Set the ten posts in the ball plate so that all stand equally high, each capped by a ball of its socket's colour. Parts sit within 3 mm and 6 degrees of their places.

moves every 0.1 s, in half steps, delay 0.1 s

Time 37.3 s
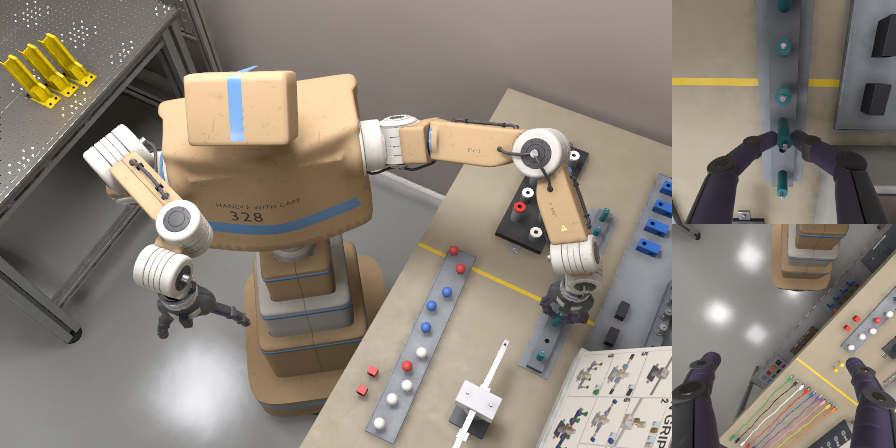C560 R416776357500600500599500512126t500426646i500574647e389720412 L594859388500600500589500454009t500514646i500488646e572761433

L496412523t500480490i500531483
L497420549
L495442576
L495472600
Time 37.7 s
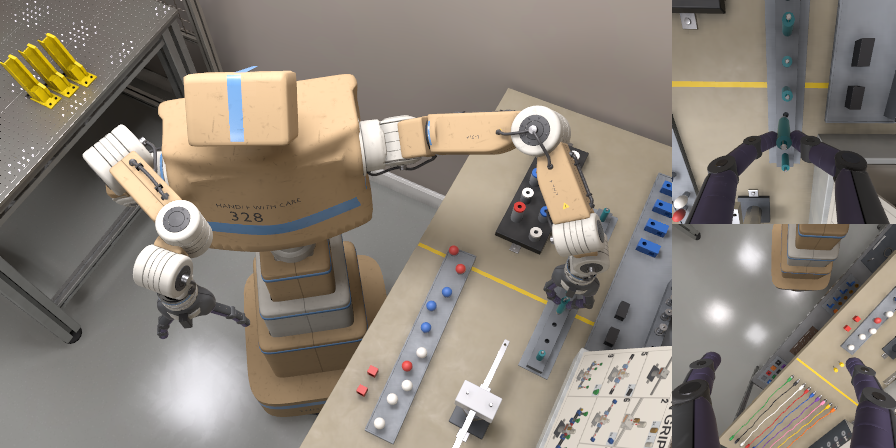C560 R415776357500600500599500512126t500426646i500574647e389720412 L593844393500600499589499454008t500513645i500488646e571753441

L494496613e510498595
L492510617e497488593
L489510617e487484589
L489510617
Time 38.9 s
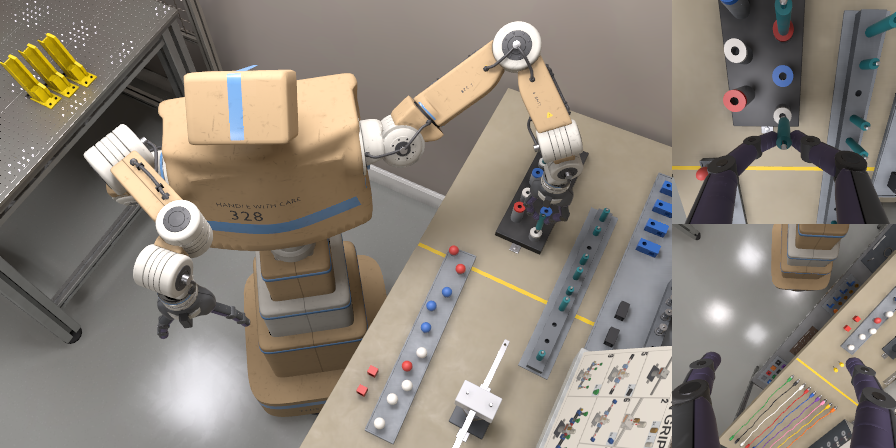C560 R415776357500600500599500512126t500426646i500574647e389720411 L590848445500600500589500454008t500513645i500488646e566748485

hold
hold
hold
L496498501
L496502501
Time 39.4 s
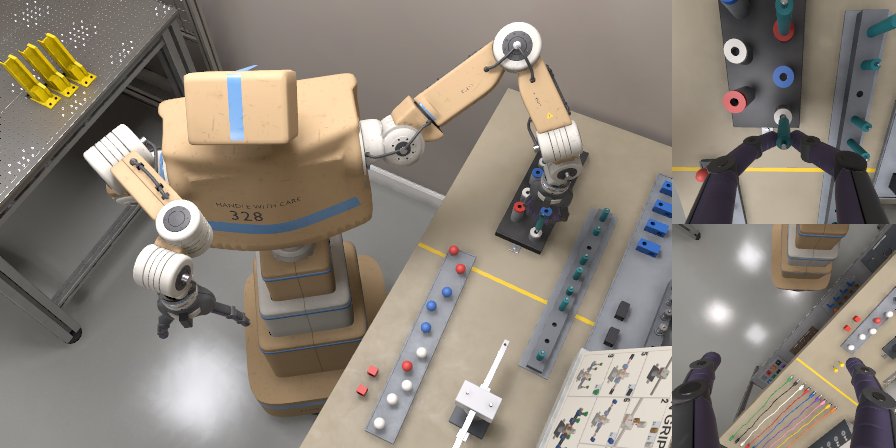C560 R415776357500600500599500512126t500426646i500574647e389720411 L590849446500600500589500454008t500513645i500488646e566748485

L496506501
L499506501
L499506501
L497506503
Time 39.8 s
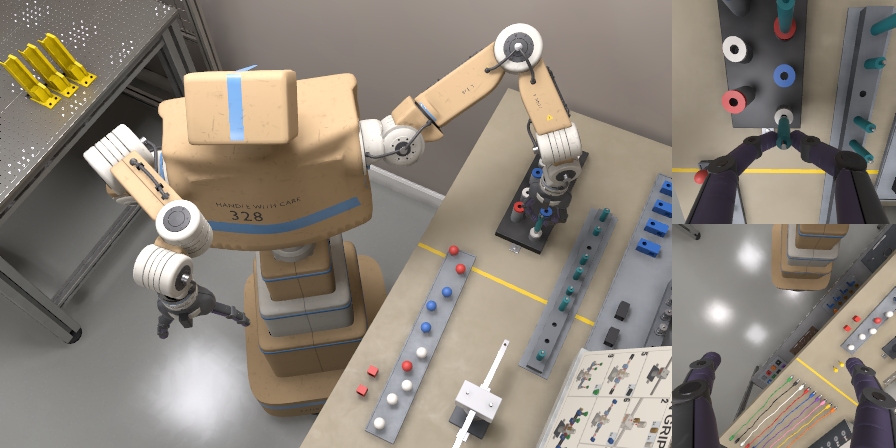C560 R415776357500600500599500512126t500426646i500574647e389720411 L590850445500600500589500454008t500513645i500488646e566749485

L497506503
L499506501
L499506501
L496506501
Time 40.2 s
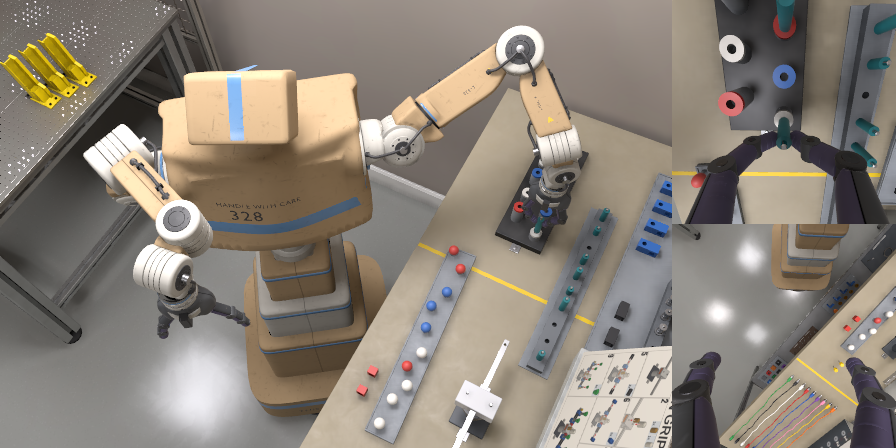C560 R415776357500600500599500512126t500426646i500574647e389720411 L590853446500600500589500454008t500513645i500488646e567750484

L496504501
L499500501
hold
hold
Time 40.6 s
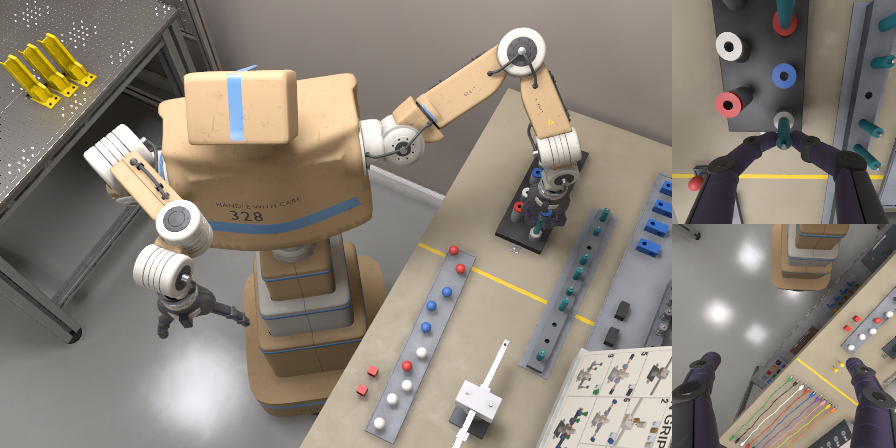C560 R415776357500600500599500512126t500426646i500574647e389720411 L590854445500600500589500454008t500513645i500488646e568750484

hold
L497498503t500490496i500516493
Lt500500501i500501500
Lt500502500i500498500
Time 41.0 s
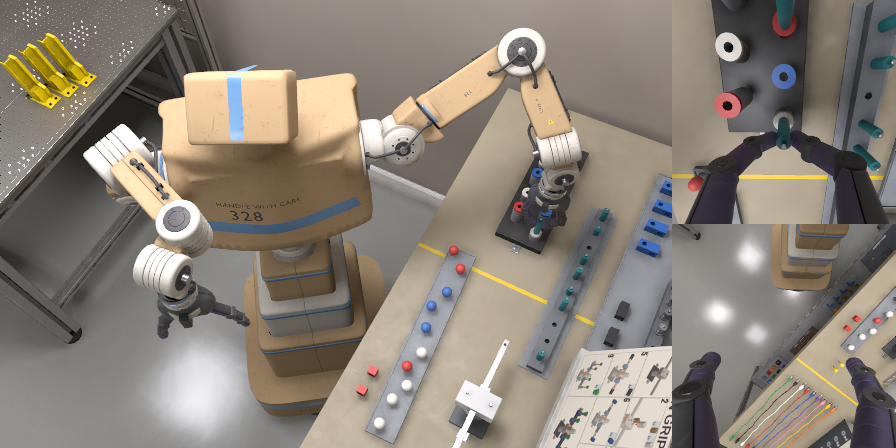C560 R415776357500600500599500512126t500426646i500574647e389720411 L590854446500600500589500454009t500513645i500488646e568750484

L497492503t500504500i500496500
L499480501t500506499i500493499
L499464499t500507500i500493500
L501448483t500504500i500496500
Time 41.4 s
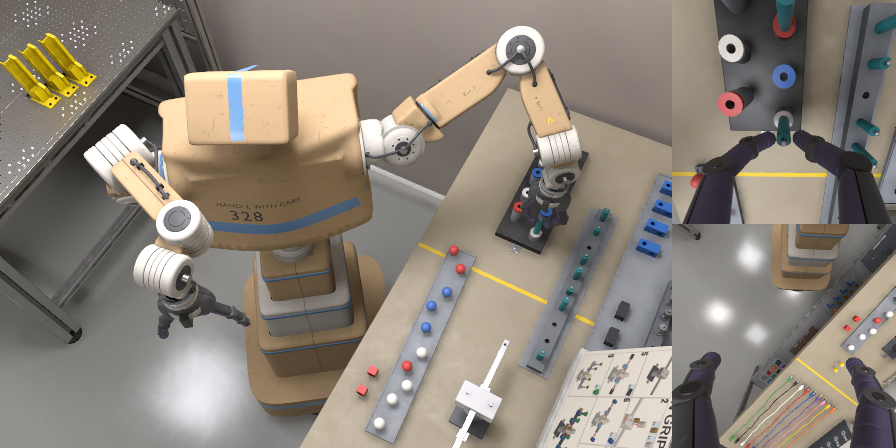C560 R416776357500600500599500512126t500426646i500574647e389720411 L590851445500600500589500454019t500519646i500482646e567750485

L504442466
L511460435
L516488409
L519506394
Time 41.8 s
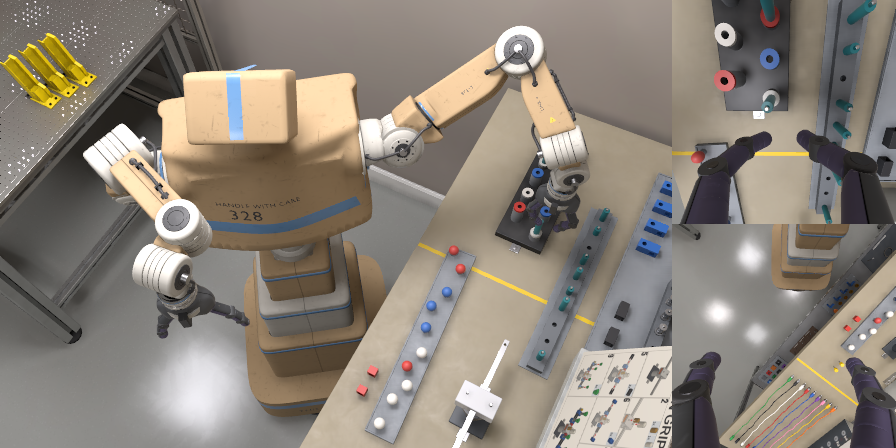C560 R415776357500600500599500512126t500426646i500574647e389720411 L592842435500600500589500454025t500521646i500480646e567747481

L518514393
L516516397
L514516401
L514518413
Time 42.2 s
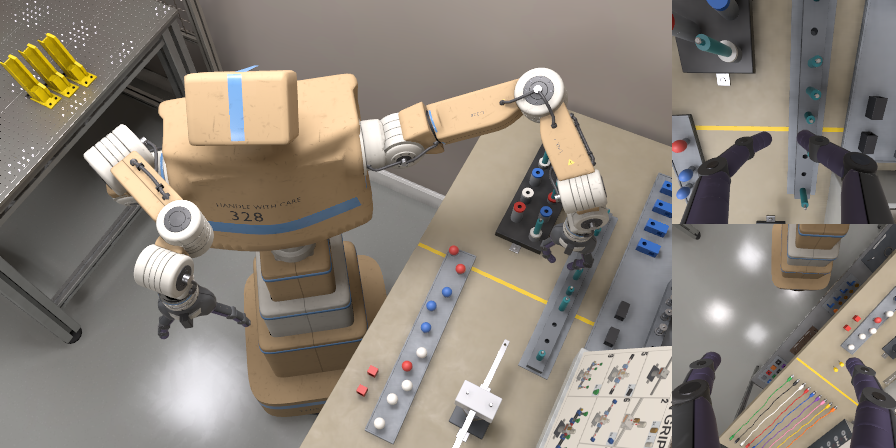C560 R416776357500600500599500512126t500426646i500574647e389720411 L597846413499600501589501454025t500521646i500480646e575755461

L511520424
L506516448
L502512473
L500506492
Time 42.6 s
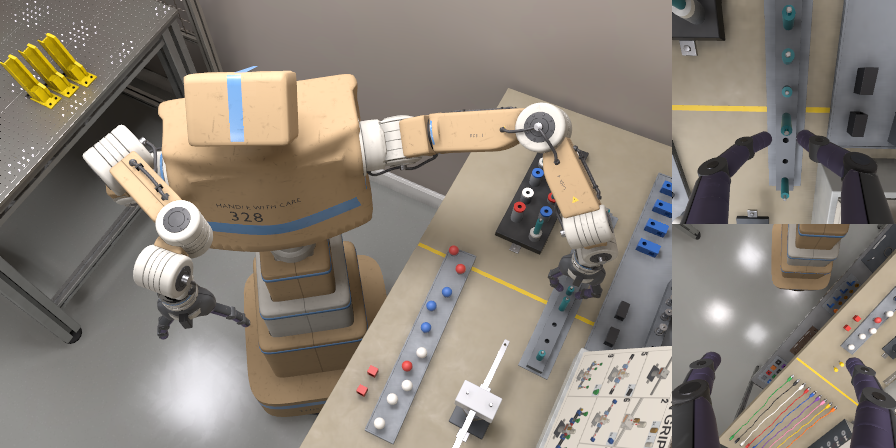C560 R415776357500600500599500512126t500426646i500574647e389720412 L599851399499600501589501454025t500521646i500480646e574757443

L499502499
hold
hold
hold
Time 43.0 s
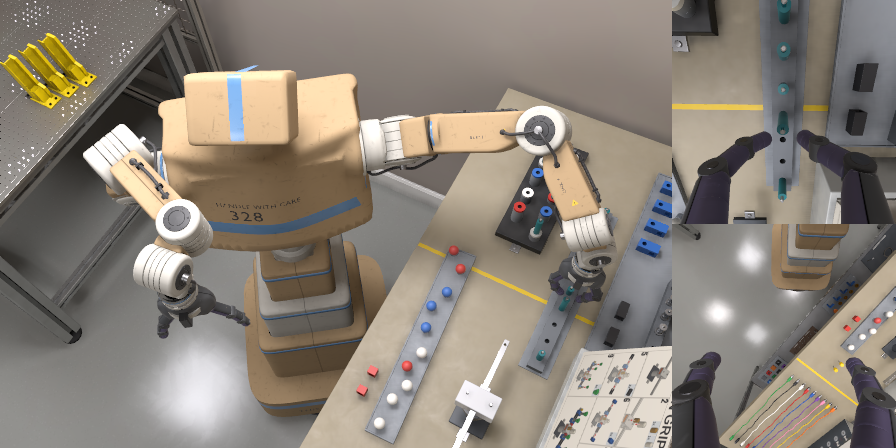C560 R415776357500600500599500512126t500426646i500574647e389720412 L599852398500600500589500454025t500521646i500480646e574758442

hold
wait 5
L497512503
L497528503
L497532503
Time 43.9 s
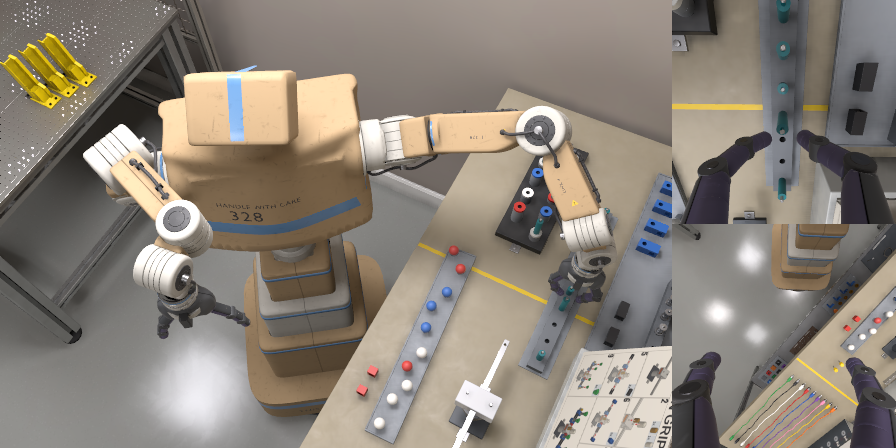C560 R415776357500600500599500512126t500426646i500574647e389720412 L599853398500600500589500454025t500521646i500480646e574758442

L497526503t500496500i500505500
L497516503
L497506503t500496500
Lt500496500i500505500
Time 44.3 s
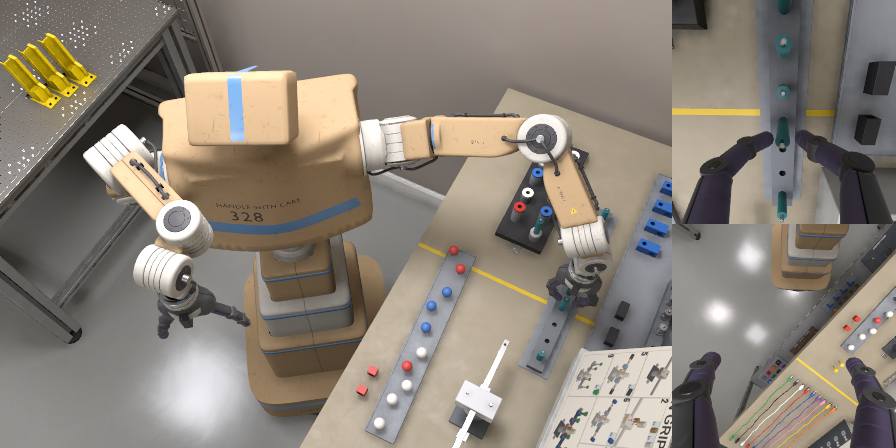C560 R416776357500600500599500512126t500426646i500574647e389720412 L599859398500600500589500454019t500519646i500483646e575761441

Lt500496500i500505500
L497496503t500496500i500505500
L497494503t500499500i500501499
L497480503t500493497i500513495
